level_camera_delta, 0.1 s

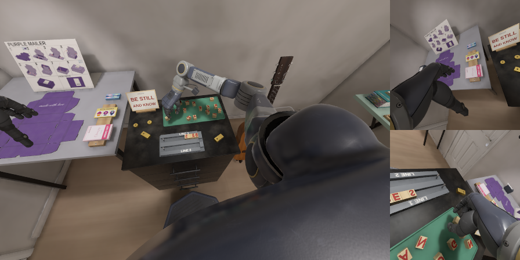R -117 552 456, 0 100 -1, -78 0 -63, 18, tips 15 24 124, 15 69 125, 7 43 74, -10 40 66, -22 39 60. L -470 306 206, 0 100 0, 51 0 -86, 96, tips 15 12 123, 21 -106 124, 4 -106 125, -13 -107 122, -28 -104 102. Base. Head -31 57. Camera 1447, 0 84 54, 100 0 0

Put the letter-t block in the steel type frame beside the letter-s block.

R477504534501538500499t500500500i501499500m499500500r500500500l500500500 L500500500500500500500 B500500500
